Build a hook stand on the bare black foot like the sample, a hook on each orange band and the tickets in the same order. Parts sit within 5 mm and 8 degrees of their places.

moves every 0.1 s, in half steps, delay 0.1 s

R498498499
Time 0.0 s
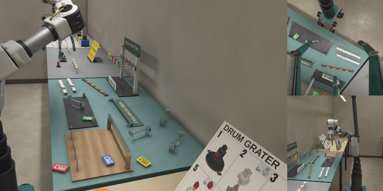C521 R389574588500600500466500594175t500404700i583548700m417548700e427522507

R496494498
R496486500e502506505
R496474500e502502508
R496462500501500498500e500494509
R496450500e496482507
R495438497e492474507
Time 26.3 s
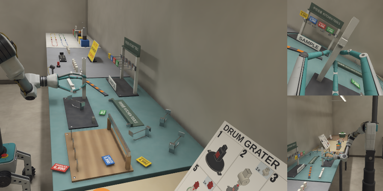C521 R424614587592501538538501408040t500472699i522513699m478514699e360555492

R455498487501500503500t500498500i503501500m497501500
R434498482502500505500
R424498493505500516500e485492473
R429498509508500532500e489488478
R436498533512504548500e499484486
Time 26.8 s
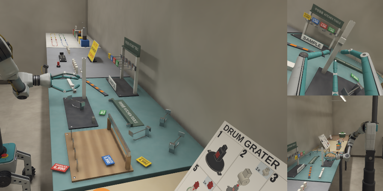C521 R412615585592508538538506408045t500471699i525515699m475515699e358555488

R438500550515508563500
R433500564517514573500
R432500570518518579500
R437500573523524579500
R447498571528530577500
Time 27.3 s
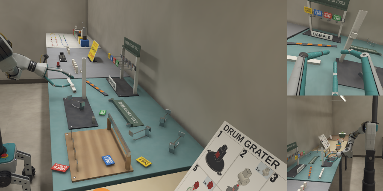C521 R399618596582547533519532407045t500471699i525515699m475515699e360555491

R459496571533540573500
R472494571537550570500
R482496574535556569500e533514573
R489502578529558568500e536512584
R493510583520558568500
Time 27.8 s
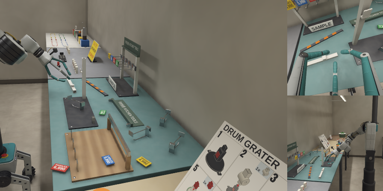C521 R393620609562574525473551419045t500471699i525515699m475515699e365558501

R496520591508554568500
R499528598500552571500
R500534600493550571500
R497534597488546567500
R496530587486540559500
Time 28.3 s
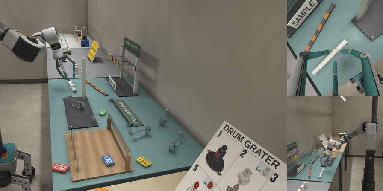C521 R390627628523597509421524443045t500471699i525515699m475515699e373561531

R496524569486532547500
R496516548489524533500
R495510529494514519500
hold
hold
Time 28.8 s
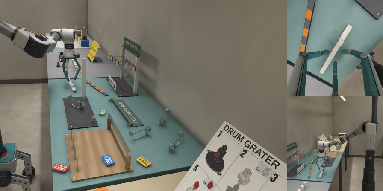C521 R389631638500600500410500456045t500471699i525515699m475515699e374561547

hold
R498498499500500500500
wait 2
R497506501
R497516501
R496532503
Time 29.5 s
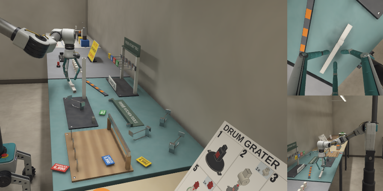C521 R389632638500600500410500457045t500471699i525515699m475515699e374561547

R498542504
R499546502500502500500
R497542501
R497532501
R497522501
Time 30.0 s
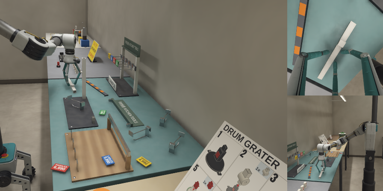C521 R389641638499600500410499457045t500471699i525515699m475515699e372565548

R497512501
hold
hold
Rt500502500i498499500m502499500
Rt500508500i494496500m507496500
Rt500512500i490494500m510494500
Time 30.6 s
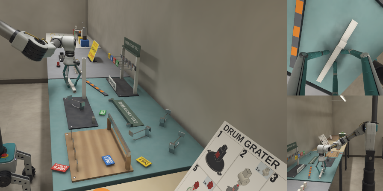C521 R389643638499600500410499457043t500472699i524514699m476514699e371565548

Rt500511500i490494500m510494500
Rt500503499i496498499m504497499
Rt500513495i485490494m515490494
Rt500524490i474483487m527482486
Rt500529488i472480485m529480485
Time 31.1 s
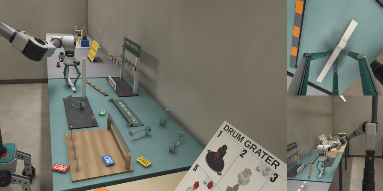C521 R389643638499600500410499457022t500481699i513510698m487510698e371565548

Rt500533486i479479488m521479488
Rt500531488i482478490m517478490
Rt500529489i483476490m515476490
Ri484476489m514476490
Rt500529489i487477490m512477490
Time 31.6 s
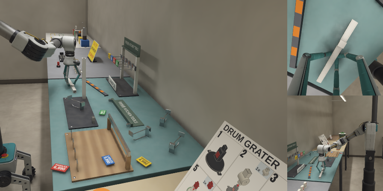C521 R389643638499600500410499457012t500482698i505509696m496509696e371565548

Rt500528490i490478492m511478492
Rt500527490i491478492m509478492
R497492501t500526491i482484490m518484490
R497482501i482486490m517485490
R498468495501498498500t500526491
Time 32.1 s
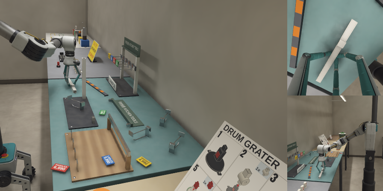C521 R389643638499600500410499457012t500481699i505508696m496508696e371565548

R499452486500496496500
R501446462503492490500t500524492i484485491m516484491
R503446433504488484500m515484491
R504452402508484477500i485485491
R506454373510478469500m515485492
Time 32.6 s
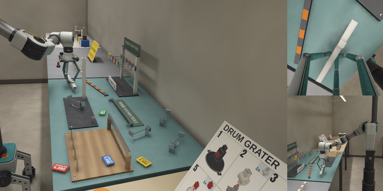C521 R390634631506600502412506453012t500481699i505508696m496508696e373562536

R507456353510474465500
R509454343510472462500
R508454340508472461500
R508452340506472460500
R508454340503472456500t500523492i486485492m514485492
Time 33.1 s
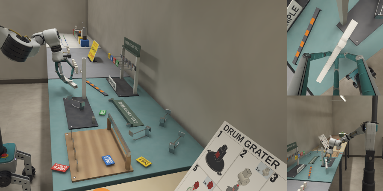C521 R393626605527596511425528441012t500481699i505508696m496508696e368556506

R508454340503474456500
R508454340502474455500
R510454341501476457500
R513454343497476455500
R517456345496476452500
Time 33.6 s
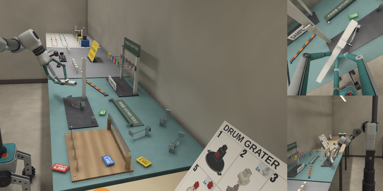C521 R398616572552583521449550430012t500481699i505508696m496508696e347539469

R527460351493474450500
R544464362489470446500
R566474376482466442500
R589482392474464435500
R606490403468464430500
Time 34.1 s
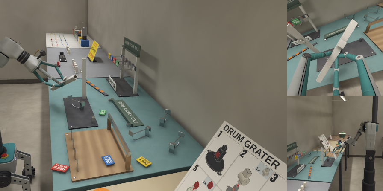C521 R407607542574561529483558421012t500481699i505508696m496508696e325512453

R620492411464468425500
R626494416460472423500
R631492419458476422500
R623492426458482427500
R612492434463488434500
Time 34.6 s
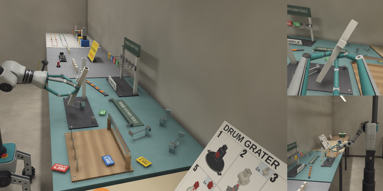C521 R433603523590526536527533409012t500481699i505508696m496508696e327517454

R585492449470494447500
R560492465479498463500
R534492480487500477500
R515494490492502489500m514484492
hold
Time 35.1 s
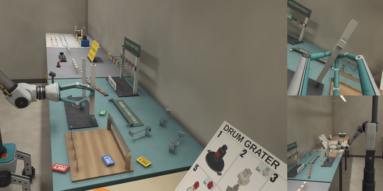C521 R451601512592500539539502408012t500481699i505508696m496508696e336529459

hold
hold
R496496503
hold
hold
R496494503
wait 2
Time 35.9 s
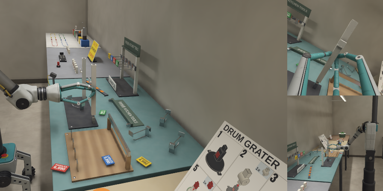C521 R452601512592500538538500408012t500481699i505508696m496508696e336529459

R496494503
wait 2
R497500501501498498500
R497504501
R499510502500498500500
R499512502500498500500
R498514504
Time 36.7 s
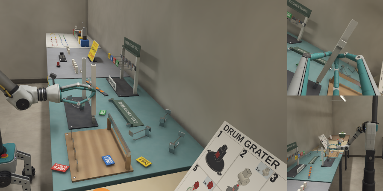C521 R452602512592500539539501408012t500481699i505508696m496508696e337530460

R496516503
R497520501e516514513
R497524501
R499530502i487484492m513483492
R498536504
